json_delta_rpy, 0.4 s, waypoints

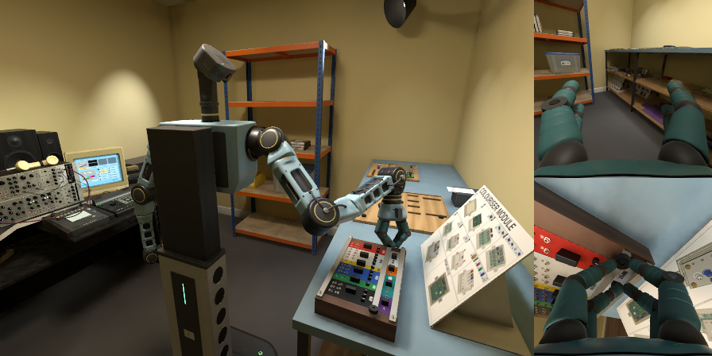R 170 -619 931, -23 -12 -97, 47 -88 0, 14, tips 18 -15 131, 19 15 131, -19 7 127, -19 -6 127. L 205 260 733, 83 -54 10, -55 -84 4, 112, tips 19 66 131, 19 -66 131, -19 -66 131, -19 66 131. Base. Camera -730 -601 1401, 86 42 -28, 44 -90 -2

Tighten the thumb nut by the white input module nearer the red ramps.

{"right": {"position": {"x": 1.4, "y": -0.5, "z": -1.6}, "rotation": {"roll": 0.0, "pitch": 0.0, "yaw": 2.0}, "grip": 0.19, "thumb": {"thumb_x": -0.2, "thumb_y": -5.0, "thumb_z": 0.5}, "index": {"index_x": 0.0, "index_y": 4.5, "index_z": 0.2}, "middle": {"middle_x": 0.0, "middle_y": 4.3, "middle_z": 0.8}, "ring": {"ring_x": 0.0, "ring_y": -4.5, "ring_z": 0.5}}, "left": {"position": {"x": 0.3, "y": 0.0, "z": -0.1}}, "base": {"forward": 0.1, "left": -0.1, "turn_left": 0.0}}
